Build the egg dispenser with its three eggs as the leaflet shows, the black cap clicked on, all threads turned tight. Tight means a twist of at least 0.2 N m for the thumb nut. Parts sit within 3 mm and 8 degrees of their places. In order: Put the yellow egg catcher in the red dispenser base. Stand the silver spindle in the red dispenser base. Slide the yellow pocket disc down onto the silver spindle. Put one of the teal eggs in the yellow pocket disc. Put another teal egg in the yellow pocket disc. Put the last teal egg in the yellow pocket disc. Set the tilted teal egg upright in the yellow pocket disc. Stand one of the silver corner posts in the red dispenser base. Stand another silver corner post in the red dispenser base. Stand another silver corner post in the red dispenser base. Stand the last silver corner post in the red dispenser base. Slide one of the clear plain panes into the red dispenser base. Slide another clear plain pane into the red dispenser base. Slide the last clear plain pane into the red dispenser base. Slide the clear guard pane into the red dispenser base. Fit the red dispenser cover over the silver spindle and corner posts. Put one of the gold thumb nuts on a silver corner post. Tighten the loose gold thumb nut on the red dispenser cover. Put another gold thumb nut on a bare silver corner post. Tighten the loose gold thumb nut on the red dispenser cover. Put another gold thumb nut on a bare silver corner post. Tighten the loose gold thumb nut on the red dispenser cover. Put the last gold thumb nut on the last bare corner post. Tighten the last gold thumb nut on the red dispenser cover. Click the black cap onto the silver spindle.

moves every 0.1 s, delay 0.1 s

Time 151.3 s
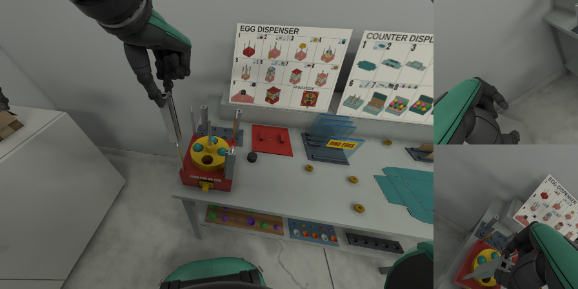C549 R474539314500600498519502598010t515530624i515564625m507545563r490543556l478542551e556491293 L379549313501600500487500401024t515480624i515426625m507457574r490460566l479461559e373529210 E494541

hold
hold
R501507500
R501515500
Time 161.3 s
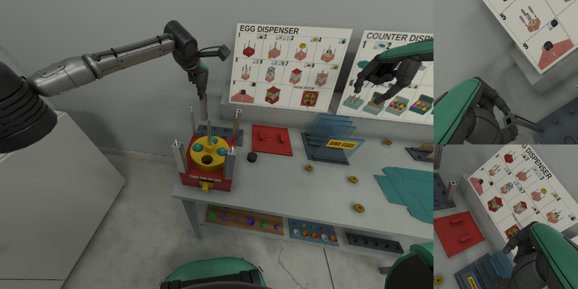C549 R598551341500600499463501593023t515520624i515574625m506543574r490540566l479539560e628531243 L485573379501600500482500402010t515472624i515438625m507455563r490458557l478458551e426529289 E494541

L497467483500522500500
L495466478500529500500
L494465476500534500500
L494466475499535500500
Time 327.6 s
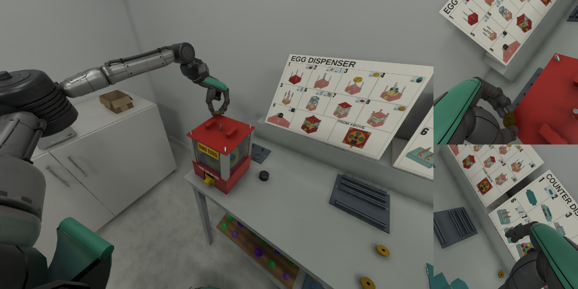C541 R643555274499600499515501599096t515488623i524606624m506606626r490541566l478539560e619534175 L496568378497600498409497458018t516472624i524440625m506438624r490458556l478459551e417527312 E525534

L503500499498553498500t499490498i499504499m500502500r500499500
L504500499498543498500t499498500i500501500m500501500r500499500
L504500499499533499500t499501500i500499500m500499500r500501500
L503500499499528500500t499501500m500498500r500501500
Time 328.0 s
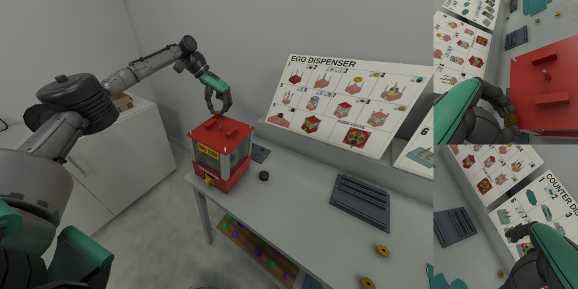C541 R643555274499600499515501599096t515488623i524606624m506606626r490541566l478539560e619534175 L496568378499600498404499528019t518474625i524439625m506439624r490457556l478459551e435530318 E525534

L502500498499526500500t499501500i500498500m500497500
L502500498499511500500i500498500m500497500
L501500498499491501500t499500499
L499499499499479501500
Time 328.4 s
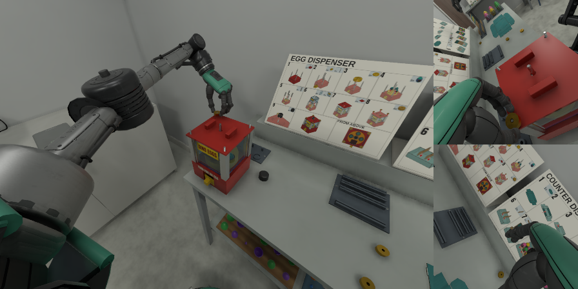C541 R643555274499600499515501599096t515488623i524606624m506606626r490541566l478539560e618534175 L496568378499600499417500556026t517477625i524437626m506436624r490458556l478459551e450529319 E525534

L499499499500476500500e458501496
L500499500500472500500
L500500500501460501500
L500499501501449501500t501498500
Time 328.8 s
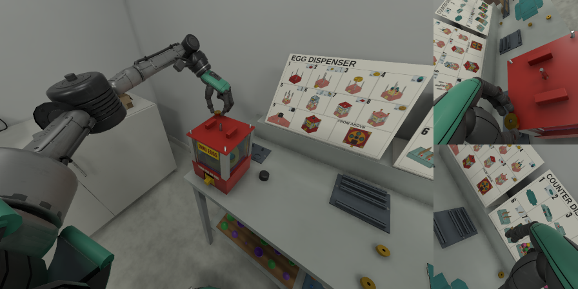C541 R643555274499600499515501599096t515488623i524606624m506606626r490541566l478539560e619534175 L496568378498600498403499525027t516477624i524436626m506435624r490458556l478459551e434530318 E525534

L499499500502447500500e456490483
L499499499502449500500
L499499499501450500500
L500500500501450500500
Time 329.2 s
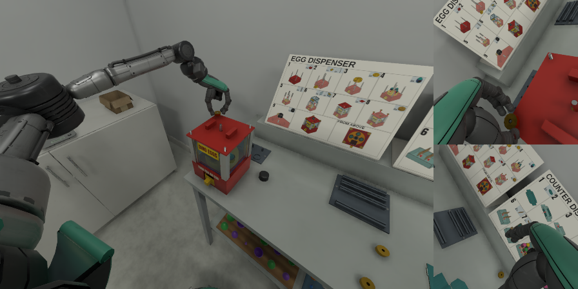C541 R643555274499600499515501599096t515488623i524606624m506606626r490541566l478539560e619534175 L496569379498600498412497453026t516476624i524436626m506435624r490458556l478459551e416527311 E525534

L500499502502460500500t500499500i500497500m500499500r500501502l500501502
L500499501501480501500t499499500m500498501r500501504l500501503
L500500500500494501500
Lt499498500r500500503l500500502
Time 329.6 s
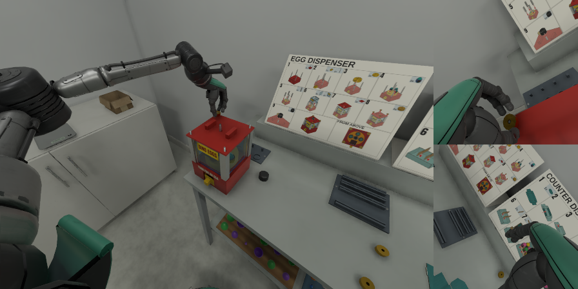C541 R643555274499600499515501599096t515488623i524606624m506606626r490541566l478539560e618534175 L495568379499600498449498414027t516476624i524434625m506434624r490459558l478459553e414525310 E525534

hold
Lr500500502l501500501
Lr500500501
hold
Lt500498500l500501501
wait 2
L500500500500478500500
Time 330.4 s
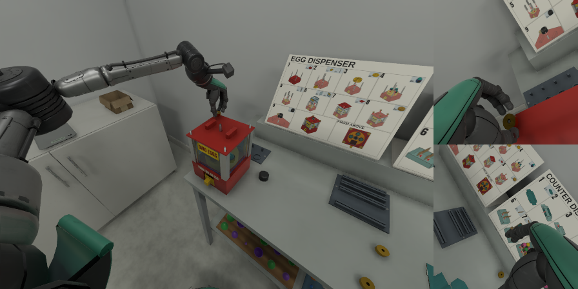C541 R643555274499600499515501599096t515488623i524606624m506606626r490541566l478539560e619534175 L496569379499600498450497414027t516475625i524433626m506433625r490459562l478461556e414524310 E525534

L499500500500455501500t499497499i500503500m500502500r500501504l501500504e518488507
L499500500501444502500t499499500i500506500m500505500
L500499500502442502500
L500499499502442502500t501497500i499501500m500500499e547490513
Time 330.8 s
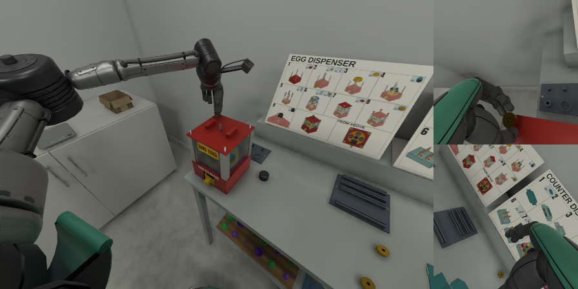C541 R643555274499600499515501599096t515488623i524606624m506606626r490541566l478539560e619534175 L495569378499600497499497400023t515474624i524436626m506435625r490460565l479461559e421521313 E525534

L499499499501447502500t501492498i499501499m500501499r500499499l500500499
L500499499501484502500t501487497i499504498m499504498r500500497l500500497
L500499500500528501500t501486496i499506498m499506498e477500495
L499500500499552499500i499507498m500508497r500500497l501500497
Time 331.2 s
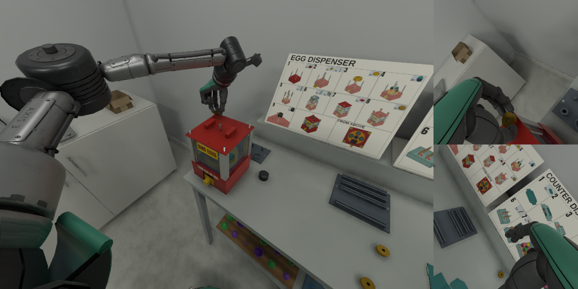C541 R642555274499600499515502599096t515488623i524606624m506606626r490541566l478539560e618534175 L495568378499600498550499413018t515470624i524438625m506435625r490460564l479461558e434519316 E525534

L499500500499557498500r500500497
L500500501499557498500t499488497r500500497l501499498e461512487
L501500501499556499500r500500497l500500498
L501500501499554498500i499504499r500500497l500500498
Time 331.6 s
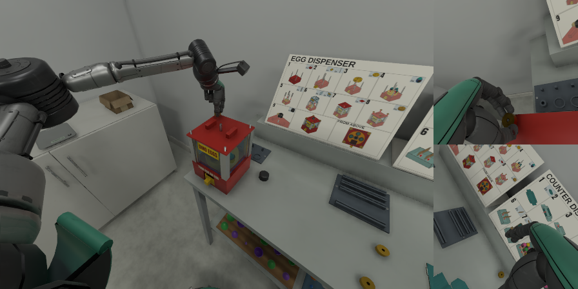C541 R643555274499600499515501599096t515488623i524606624m506606626r490541566l478539560e619534175 L496568378498600497471497404018t516471624i523440625m506437624r491460560l479460555e419522312 E525534

L501500501499552498500
L501500502499551498500t499486496m500505498r499499498l500499498e504509503
L502500502499551498500
L502500502499552497500
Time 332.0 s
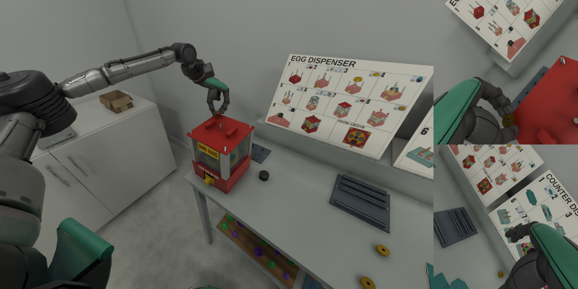C541 R643555274499600499515501599096t515488623i524606624m506606626r490541566l478539560e619534175 L496568378497600497413496450018t516472624i523440625m507438624r490460558l479460553e415526311 E525534

L503501501499555497500t497485496i500503499r500499499l500499499
L503501501499553497500t498490497i500502499m500503499
L504500500499543498500t499498500i500501500m500501500l500501500
L504500500499532499500t499501500i499500500m500499500r500501501l500501501
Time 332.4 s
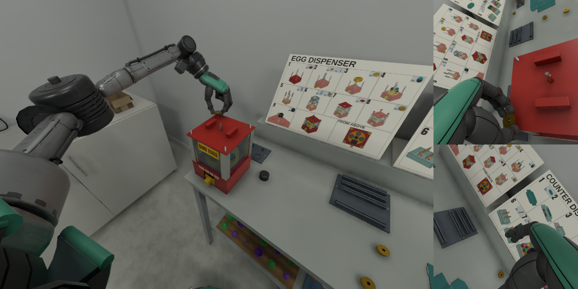C541 R643555274499600499515501599096t515488623i524606624m506606626r490541566l478539560e619534175 L496568378498600498403499523018t518472625i524440625m507438624r490459557l478459552e430530317 E525534

L504500500499527500500t499501500i499499500m500498500
L503501500499526500500t498500499i500498500m500497500
L502500499499512500500t499500499i500497500m500497500
L502499499500491500500t499499499e481498500
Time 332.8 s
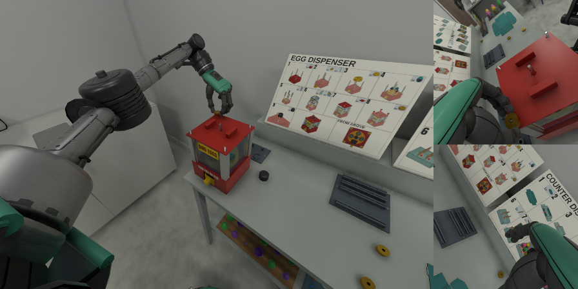C541 R643555274499600499515501599096t515488623i524606624m506606626r490541566l478539560e619534175 L496568378499600498418500557025t518477625i523438625m507436624r490460558l478460553e449530319 E525534

L500499500500478500500t498497499
L499499499500475500500
L499500499500470500500t499496500
L500499501501458501500
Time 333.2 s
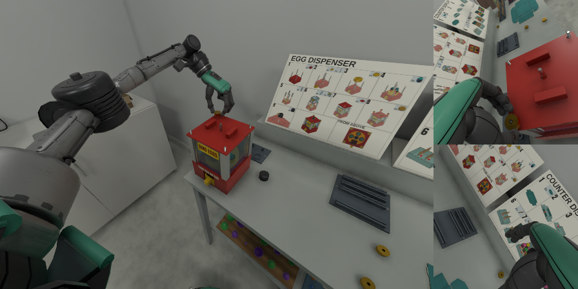C541 R643555274499600499515501599096t515488623i524606624m506606626r490541566l478539560e619534175 L497568378498600498404499529027t515478624i523436625m507434624r490460558l478460553e438530319 E525534

L500499501501449501500t501496500e449493484
L500499500502447500500t502496500
L499499499502448500500
L500498500502449500500
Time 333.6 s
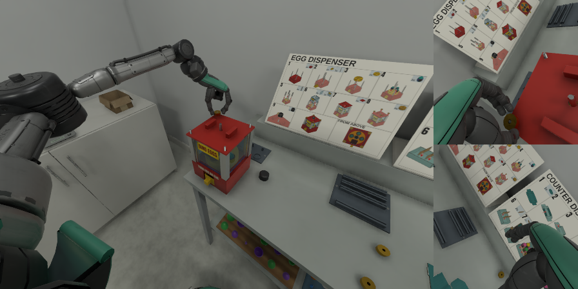C541 R643555274499600499515502599096t515488623i524606624m506606626r490541566l478539560e619534175 L496568378498600497405497468026t515477625i523436625m507434624r490460558l478460553e419528312 E525534

L500499501501450501500t502497499
L500499501501449501500e504485500
L499499501502446502500
L499498501502444502500t498499500i501503500m500503501r500500508l501501507
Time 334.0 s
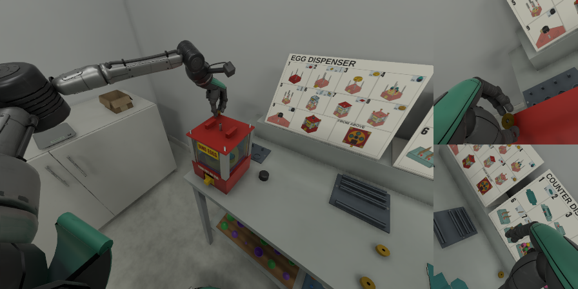C541 R643555274499600499515501599096t515488623i524606624m506606626r490541566l478539560e619534175 L496568378499600497461497408023t517474624i523436625m507434624r490460558l478460553e415523310 E525534

L499499501502443502500t498501500e537487512
L498499501501442503500t498501500i500499500m500499500
L499499500501441503500t499495499i499500500m499501499l500500501
L499499499501466502500t500489498i499503499m499503498r500500498l500500497
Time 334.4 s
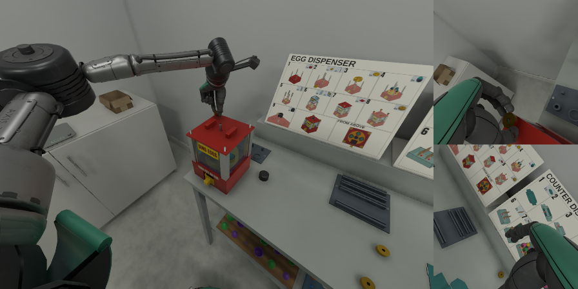C541 R643555274499600499515501599096t515488623i524606624m506606626r490541566l478539560e619534175 L495568378500600497542498409023t516474624i524437625m507435625r490460565l479461559e428518314 E525534

L500499500500512501500t501486496i499506498m499506498r500500497e492499499
L499499501499545500500t501489497m500506498r500500497l501499497
L499499500499557499500t501488497i499506498m500507498r500500497l501499498e456507489
L500500501499558499500m500506498r500500497l501499498
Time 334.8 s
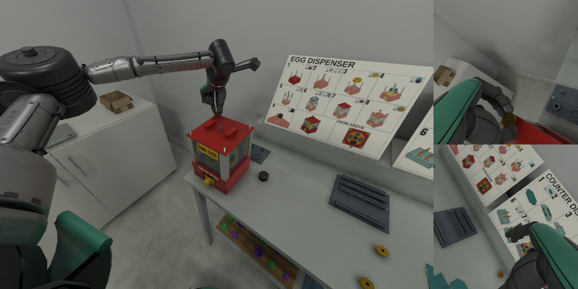C541 R643555274499600499515501599096t515488623i524606624m506606626r490541566l478539560e619534175 L495569379499600497520498402018t516470624i523438625m506436624r490460562l479460556e428519315 E525534

L501499501499556499500m500505498l500500498
L501499501499555499500r500500497l500500498e480511493
L501500501500553498500
L502500502500551497500r500499497l500499498
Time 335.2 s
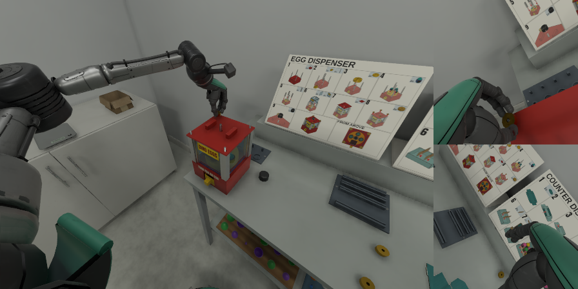C541 R643555274499600499515501599096t515488623i524606624m506606626r490541566l478539560e619534175 L496569378497600497451496413018t516471624i523439624m506437624r490460560l479460554e415523310 E525534

L502500502499550498500
L503500501499551498500
L503500501499554498500t498486496i500504499m500503499r499499499l500499499e535508516
L503500501498556498500t497488497i500503500m500502500
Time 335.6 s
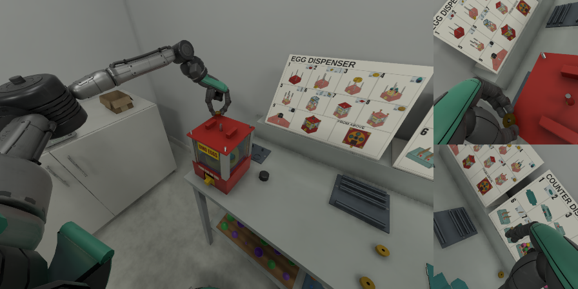C541 R643555274499600499515501599096t515488623i524606624m506606626r490541566l478539560e619534175 L496569378498600498403497478018t517472624i523439624m506438624r490459557l478459552e418528313 E525534

L504500500498548498500t499495499i500501500m500501500r500499500
L504500499499536498500t499500500i499500500m500499500r501501500l500501501
L504500499499529499500t499501500i499499500m500498500
L503501499499527500500t499500500i500498500m500497500
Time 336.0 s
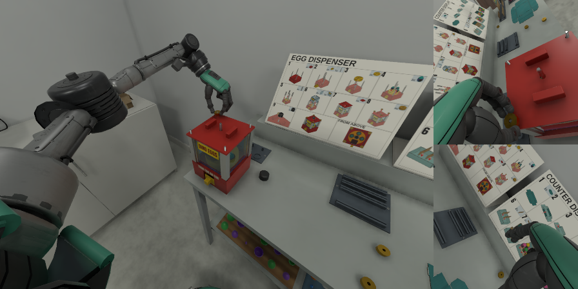C541 R643555274499600499515501599096t515488623i524606624m506606626r490541566l478539560e619534175 L496568378499600499406499534020t519474625i523439625m506438624r490459557l478458551e437530318 E525534

L503500498499522500500
L502500498499513500500t499498499
hold
Lt498496499
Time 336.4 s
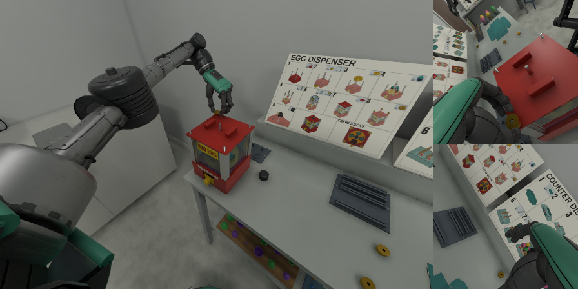C541 R642555274499600499515501599096t515488623i524606624m506606626r490541566l478539560e618534175 L496568378499600498421500561026t518477625i523437625m506435624r491460557l478459552e454529319 E525534

Lt498496499
L501500499500496500500t499495499
L501500500500486501500
L501499500500478501500t499494499e455500500
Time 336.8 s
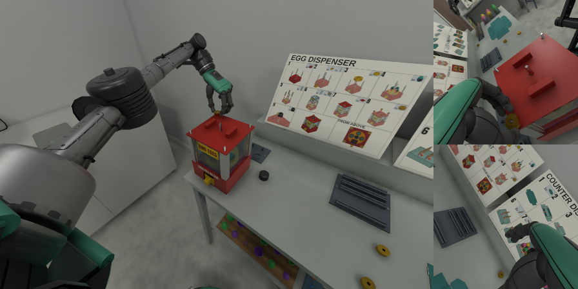C541 R643555274499600499515501599096t515488623i524606624m506606626r490541566l478539560e619534175 L496568378499600498419500559026t517477624i523437625m506435624r491460557l478459552e453529319 E525534

L500499499500475500500t500494499
L500499499501474499500t501494499
L501499500501464500500t502493499
L501499501501451501500t503493499e448496485
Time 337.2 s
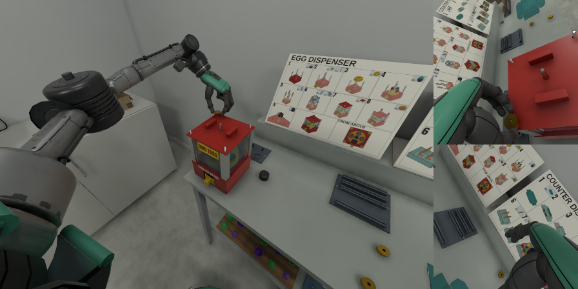C541 R643555274499600499515501599096t515488623i524606624m506606626r490541566l478539560e619534175 L496568378498600498403498523025t515476624i523437625m506435624r491460557l478459552e435529318 E525534

L500499500501446500500
L500498499502448500500
L501498499502449500500t504494499e478486488
L501498500502449500500t504494499
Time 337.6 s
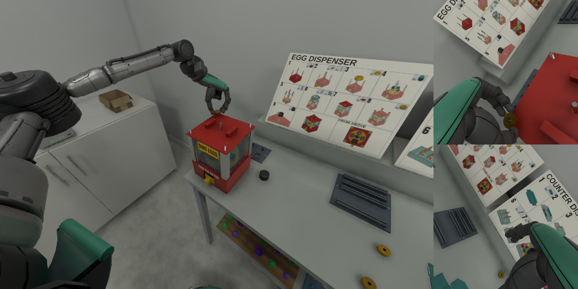C541 R643554274499600499515501599096t515488623i524606624m506606626r490541566l478539560e619534175 L496568378498600497414497450023t516474624i523437625m506435624r491460557l478459552e417527312 E525534

L500499501502449501500
L500500501501447502500
L500499502502445502500t498500500i500502500m501501501r499500509l501502508e522485507
L499499502502443502500t497499500i500499500m501499501
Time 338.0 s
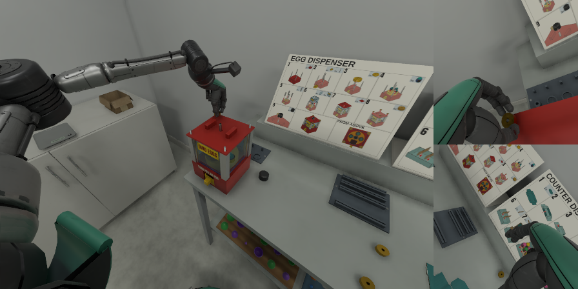C541 R643555274499600499515501599096t515488623i524606624m506606626r490541566l478539560e619534175 L496569378499600497472496404020t519471624i523437625m506435624r491460557l478459552e416522310 E525534

L498499501502442502500t497494499i500502500m500502500r499500506l501501504e541487512
L498499500502441502500t500488497i499504499m500504498r500499498l500499498
L499498500501452503500t502487497i499506499m499506498r500500497l501500497
L499499501500493502500t503487497i499507498m500507498r500500497l501500497e510496501
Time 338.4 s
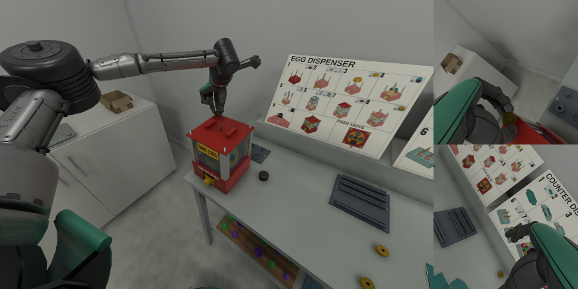C541 R643555274499600499515501599096t515488623i524606624m506606626r490541566l478539560e619534175 L495569378500600498552498414019t515470624i524437625m506435625r490459563l479460557e431517315 E525534

L499499501499534500500t503490498m500506498r500500497l501499498
L498499501499554499500t502492498i499505498l500500498
L499500501500558499500t501490497r500499497l500500498
L501500501500557499500t500488496i499506498l500500498e464512489
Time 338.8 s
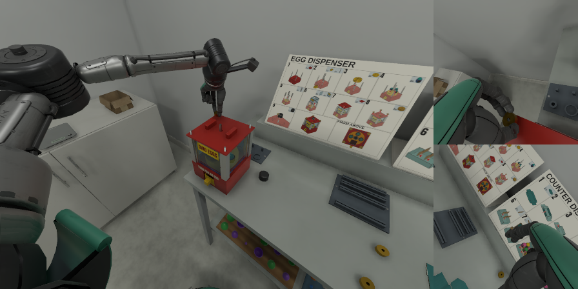C541 R643555274499600499515501599096t515488623i524606624m506606626r490541566l478539560e619534175 L496569379499600497508497400018t519470624i523438625m506436625r490460560l479460554e426518314 E525534

L502500501499556498500t499487496r500499497l500499498
L502500501499554498500l500499498
L501500502500552498500m500505498r500499498
L501500502500551498500l500499499
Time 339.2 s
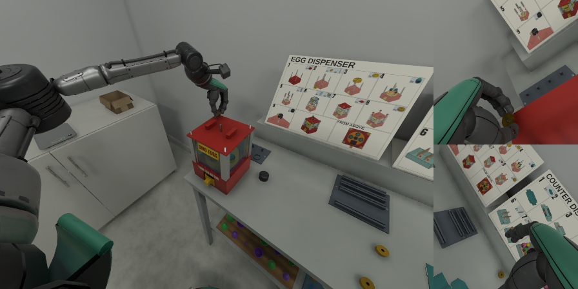C541 R643555274499600499515501599096t515488623i524606624m506606626r490541566l478539560e619534175 L496569378498600497442496419017t518470624i523440624m506436624r490459557l478459552e415524310 E525534

L502500502499551498500
L503500502499552498500
L503501501499556497500
L503501500499552497500t498492498i500502499m500501499r500499500
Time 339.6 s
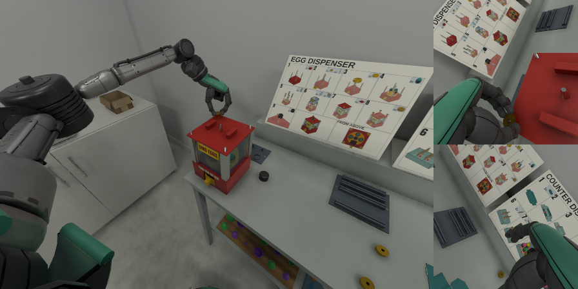C541 R643555274499600499515501599096t515488623i524606624m506606626r490541566l478539560e619534175 L496568378497600498402497480016t520471624i523440624m506438624r490458556l478458551e421529314 E525534

L503504500499541498500t499503501i500498501m500498501r500499500
L503504500499531499500t499504501i500496501m500496501r500501500
L502504500499527500500t498505501i500496501m500496501r500501500
L501504500499524500500i500497500m500497500
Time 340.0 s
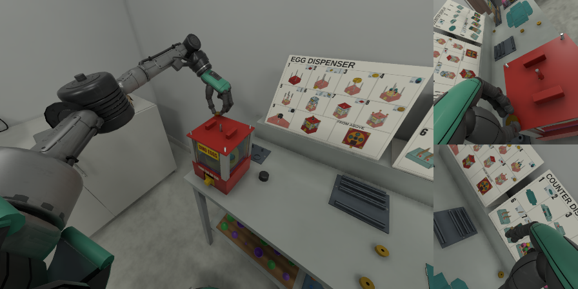C541 R643555274499600499515501599096t515488623i524606624m506606626r490541566l478539560e619534175 L496568378499600498410500544016t522469624i523439624m506437624r490458556l478458551e440530319 E525534

L501504501500508500500t498504500m500498500
L501505501500488501500t497504500
L499505502500477500500t496503500
L499504501500475500500t496503501e457503496
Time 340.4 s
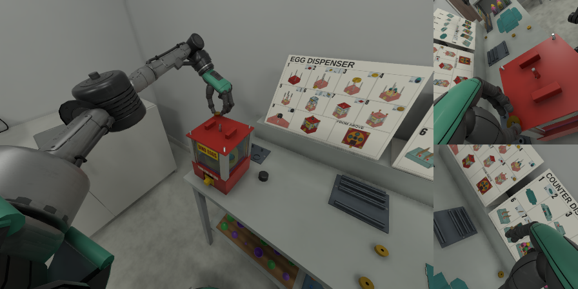C541 R643556274499600499515501599096t515488623i524606624m506606626r490541566l478539560e618534175 L497568378498600498411499545022t521473623i523437624m506435624r490458556l478458551e446530320 E525534

L499504501500468500500e453500492
L499504502501456501500e447499487
L498504502501447501500e448497483
L498504500501447500500t502503501e458494483
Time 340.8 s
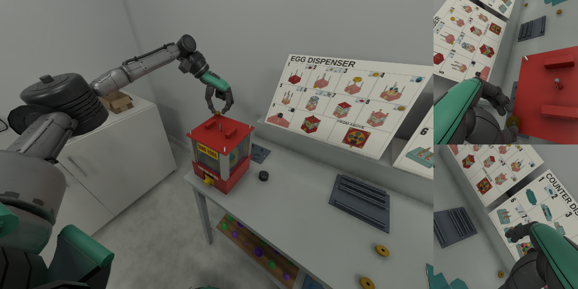C541 R643555274499600499515501599096t515488623i524606624m506606626r490541566l478539560e618534175 L496567379497600498400497493022t516473623i523437624m506435624r490458556l478458551e427529316 E525534

L498504500501449499500t503504501e470493486
L499503500502449500500t504503501e482490490
L500500500502449500500
L500498500502448501500t499498500i500497501m500499501r500501502l500501501
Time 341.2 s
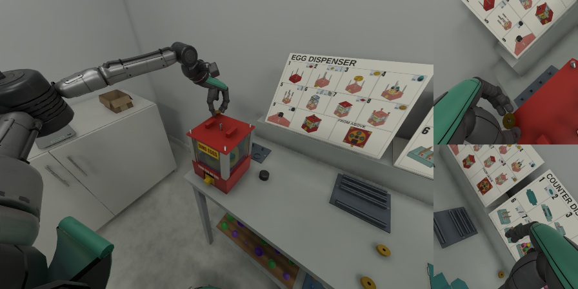C541 R643554274499600499515501599096t515488623i524606624m506606626r490541566l478539560e619534175 L496568378498600497432497426025t519476625i523437624m506435624r490458556l478458551e414526310 E525534

L499500500501446501500t495498500i501498501r500501510l501502508
L499499501502444502500t495494500i501502501m500503501l501502508e527485510
L499499501502443502500t497494500
L499498500502442502500t499494500m500504500
